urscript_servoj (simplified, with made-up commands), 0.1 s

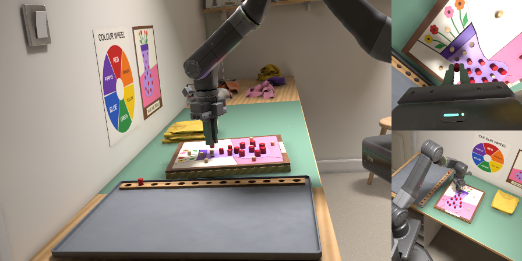R joints 28 54 74 1 53 22, 536 -324 82, 0 1 -100, -77 -63 -1, 13. Torso joints 430. Base. Camera 733 960 420, -12 -97 -23, -98 14 -10
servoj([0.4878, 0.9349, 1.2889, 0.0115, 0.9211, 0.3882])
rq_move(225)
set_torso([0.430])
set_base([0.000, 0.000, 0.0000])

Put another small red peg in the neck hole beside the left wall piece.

servoj([0.4911, 0.9715, 1.2836, 0.0088, 0.8844, 0.3853])
rq_move(237)
set_base([0.000, 0.000, -0.0001])
